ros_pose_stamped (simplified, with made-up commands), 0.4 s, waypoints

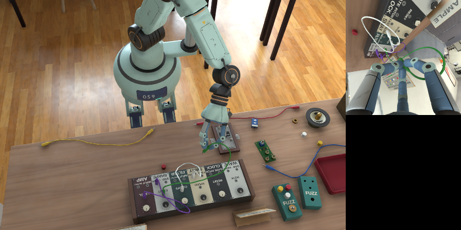R 504 136 228, 64 -36 -68, 76 19 62, 5, tips 0 -9 145, 11 3 145, -11 4 145. Base. Camera 1058 -99 1199, -58 12 -80, 18 98 1
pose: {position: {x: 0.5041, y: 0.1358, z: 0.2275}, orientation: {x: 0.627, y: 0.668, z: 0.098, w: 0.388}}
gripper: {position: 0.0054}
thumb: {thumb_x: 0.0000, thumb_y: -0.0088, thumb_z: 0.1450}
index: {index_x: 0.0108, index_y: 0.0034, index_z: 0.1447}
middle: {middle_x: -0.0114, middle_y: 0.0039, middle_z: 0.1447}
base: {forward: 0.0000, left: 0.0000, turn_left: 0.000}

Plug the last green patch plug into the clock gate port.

pose: {position: {x: 0.5231, y: 0.1961, z: 0.1560}, orientation: {x: 0.646, y: 0.664, z: 0.246, w: 0.286}}
gripper: {position: 0.0000}
thumb: {thumb_x: 0.0000, thumb_y: -0.0078, thumb_z: 0.1446}
index: {index_x: -0.0022, index_y: 0.0024, index_z: 0.1387}
middle: {middle_x: 0.0005, middle_y: 0.0016, middle_z: 0.1386}
